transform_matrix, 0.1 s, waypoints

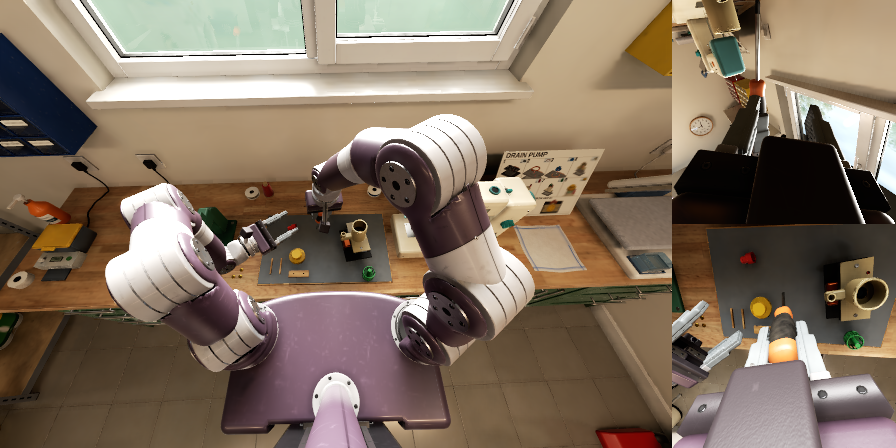R 399 40 306, 21 15 -97, 19 -98 -11, 29. L 394 145 263, 60 -80 -7, 76 54 35, 54. Base. Camera 10 0 889, 52 -1 -86, -2 -100 0
right matrix: 0.958 0.194 0.211 0.399 0.165 -0.975 0.148 0.040 0.234 -0.107 -0.966 0.306; gripper: 0.029
left matrix: 0.241 0.763 0.599 0.394 0.263 0.543 -0.797 0.145 -0.934 0.349 -0.070 0.263; gripper: 0.054
base: 0.000 0.000 0.000

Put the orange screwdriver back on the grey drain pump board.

right matrix: 0.842 0.478 0.251 0.415 0.442 -0.877 0.189 0.070 0.311 -0.048 -0.949 0.306; gripper: 0.000
left matrix: 0.234 0.766 0.599 0.394 0.263 0.543 -0.798 0.145 -0.936 0.344 -0.074 0.263
base: 0.000 -0.001 0.000
